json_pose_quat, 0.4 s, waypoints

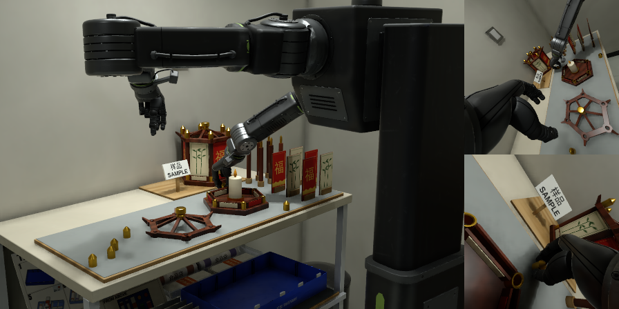R 657 -66 31, 5 -20 -98, 97 26 0, 13, tips 13 29 104, 17 55 106, 4 55 105, -8 34 55, -18 33 50. L 450 276 285, 0 -1 -100, -76 65 0, 54, tips 12 -6 105, 20 -72 105, 5 -73 105, -8 -34 55, -18 -33 50. Base. Camera -704 883 507, 79 -57 -22, -58 -81 0
{"right": {"position": [0.657, -0.066, 0.031], "rotation": [0.082, 0.607, 0.788, -0.064], "gripper": 0.013, "thumb": [0.013, 0.029, 0.104], "index": [0.017, 0.055, 0.106], "middle": [0.004, 0.055, 0.105], "ring": [-0.008, 0.034, 0.055], "little": [-0.018, 0.033, 0.050]}, "left": {"position": [0.450, 0.276, 0.285], "rotation": [0.002, 0.416, -0.909, 0.003], "gripper": 0.054, "thumb": [0.012, -0.006, 0.105], "index": [0.020, -0.072, 0.105], "middle": [0.005, -0.073, 0.105], "ring": [-0.008, -0.034, 0.055], "little": [-0.018, -0.033, 0.050]}, "base": [0.000, 0.000, 0.000]}

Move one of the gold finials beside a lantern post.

{"right": {"position": [0.642, -0.116, 0.044], "rotation": [0.078, 0.668, 0.737, -0.071], "gripper": 0.000, "thumb": [0.013, 0.035, 0.103], "index": [0.017, 0.054, 0.105], "middle": [0.004, 0.054, 0.105], "ring": [-0.008, 0.034, 0.056], "little": [-0.018, 0.032, 0.050]}, "left": {"rotation": [0.001, 0.421, -0.907, 0.004], "gripper": 0.055, "thumb": [0.013, -0.005, 0.105], "index": [0.020, -0.073, 0.105], "middle": [0.005, -0.074, 0.105], "little": [-0.018, -0.033, 0.051]}}
